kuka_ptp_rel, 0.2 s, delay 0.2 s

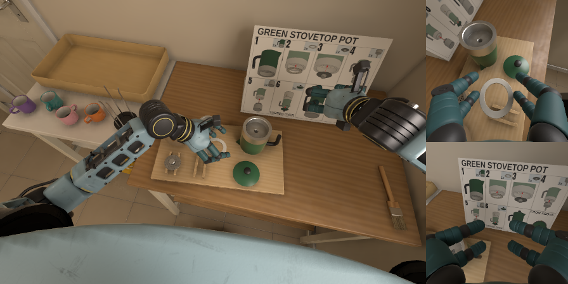R joints 22 69 -39 133 22 -55 146, 517 -226 256, 81 14 -57, 18 -98 0, 32, tips 19 -24 109, 19 24 109, -19 24 109, -19 -24 109. L joints 7 30 -34 120 49 -70 58, 396 29 131, 20 -61 -77, -96 -26 -5, 60, tips 18 38 131, 19 -38 131, -19 -39 130, -19 37 131. Torso joints 842. Base. Head 8 62. Camera 116 8 673, 46 7 -88, 14 -99 0

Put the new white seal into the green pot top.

R: GRIP(32.4)
L: PTP_REL {A1 6.12, A2 -5.57, A3 -1.21, A4 -3.58, A5 -0.61, A6 -2.04, A7 2.86}
L: GRIP(60.2)
L: SET_middle({middle_x 0.0, middle_y 0.8, middle_z 1.0})
